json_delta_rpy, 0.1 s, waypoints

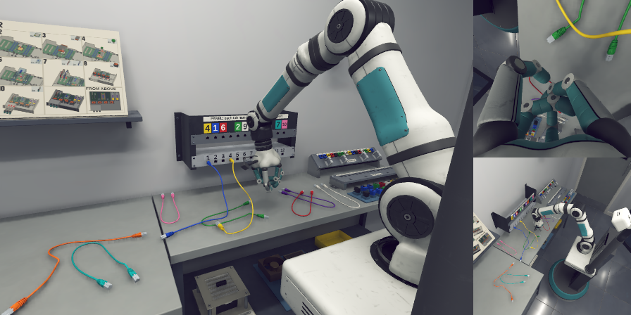R 556 -12 958, -14 -16 -98, 76 -65 0, 23, tips 0 -19 133, -14 5 115, 11 16 133, -12 16 133, 20 7 90. Base. Camera -142 447 1308, 87 -40 -27, -41 -91 2

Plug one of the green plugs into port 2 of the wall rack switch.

{"arm": {"position": {"x": -5.0, "y": 13.3, "z": -20.0}, "rotation": {"roll": 0.2, "pitch": -0.4, "yaw": 0.1}, "thumb": {"thumb_x": 0.0, "thumb_y": -0.5, "thumb_z": 0.8}, "index": {"index_x": -4.3, "index_y": 1.0, "index_z": -7.7}, "middle": {"middle_x": 0.2, "middle_y": -0.7, "middle_z": 0.2}, "ring": {"ring_x": 0.1, "ring_y": -0.3, "ring_z": -0.2}, "little": {"little_x": -0.4, "little_y": -0.5, "little_z": 4.6}}, "base": {"forward": 0.1, "left": -0.2, "turn_left": 0.0}}
